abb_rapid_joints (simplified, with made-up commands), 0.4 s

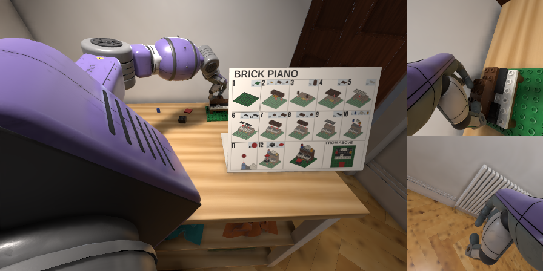R joints 49 124 4 97 -82 77 -131, 455 -490 326, 0 0 -100, 76 -65 0, 7, tips 17 31 107, 18 63 108, 6 44 74, -10 40 66. L joints -24 101 51 77 70 -48 21, 552 617 67, -5 25 -97, -95 -32 -4, 16, tips 17 -26 106, 17 -68 107, 6 -45 63, -10 -43 56. Torso joints 260. Base. Head 60 40. Camera 172 74 391, 38 66 -64, 87 -50 0
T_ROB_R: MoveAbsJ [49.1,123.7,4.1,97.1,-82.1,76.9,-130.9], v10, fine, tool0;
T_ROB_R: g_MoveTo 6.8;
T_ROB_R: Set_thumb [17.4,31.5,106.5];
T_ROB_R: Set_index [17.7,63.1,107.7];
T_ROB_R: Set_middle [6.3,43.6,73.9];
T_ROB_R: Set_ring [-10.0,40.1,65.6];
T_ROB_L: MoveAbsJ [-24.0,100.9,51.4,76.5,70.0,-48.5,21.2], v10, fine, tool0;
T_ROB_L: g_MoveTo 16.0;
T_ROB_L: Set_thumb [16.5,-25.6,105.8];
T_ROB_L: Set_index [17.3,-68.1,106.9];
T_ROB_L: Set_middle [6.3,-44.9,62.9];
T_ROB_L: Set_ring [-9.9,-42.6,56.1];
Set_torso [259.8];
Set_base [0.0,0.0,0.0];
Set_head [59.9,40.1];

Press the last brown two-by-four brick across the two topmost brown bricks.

T_ROB_R: MoveAbsJ [48.8,123.8,4.3,97.1,-82.0,76.8,-130.9], v10, fine, tool0;
T_ROB_R: g_MoveTo 6.5;
T_ROB_R: Set_thumb [17.4,32.3,106.5];
T_ROB_R: Set_index [17.6,62.9,107.5];
T_ROB_R: Set_middle [6.3,43.7,74.2];
T_ROB_R: Set_ring [-10.0,40.3,65.4];
T_ROB_L: MoveAbsJ [-24.9,101.2,51.1,76.0,70.2,-47.0,21.5], v10, fine, tool0;
T_ROB_L: g_MoveTo 1.1;
T_ROB_L: Set_thumb [16.5,-27.8,104.9];
T_ROB_L: Set_index [17.3,-65.3,106.1];
T_ROB_L: Set_middle [6.3,-45.0,62.8];
Set_base [0.1,0.0,0.0];
